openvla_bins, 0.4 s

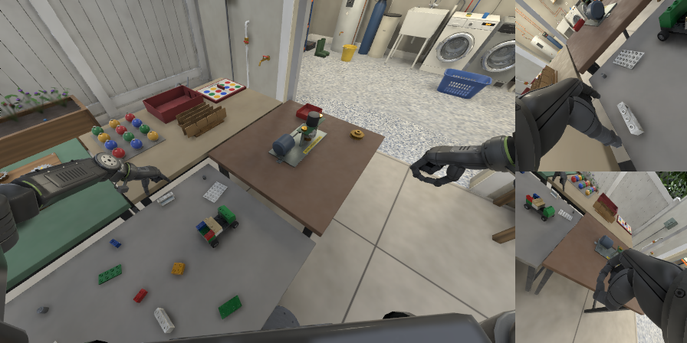R 393 21 437, 0 66 75, -63 -59 51, 0, tips 14 33 90, 17 42 91, 6 37 57, -8 35 50, -18 34 46. L -392 59 723, -1 66 75, -71 53 -47, 54, tips 12 6 104, 13 -84 106, 5 -37 63, -9 -34 55, -18 -33 50. Base. Head -4 49. Camera 1435, 0 -66 -75

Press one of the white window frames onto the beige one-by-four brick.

128 128 128 128 128 128 1 128 128 128 128 128 128 128 128 128 128 128 128 128 128 128 133 152 140 130 137 135 170 128 128 128 128 128 128 128 128 128 128 128 128 128 128 128 128 128 128 128 128
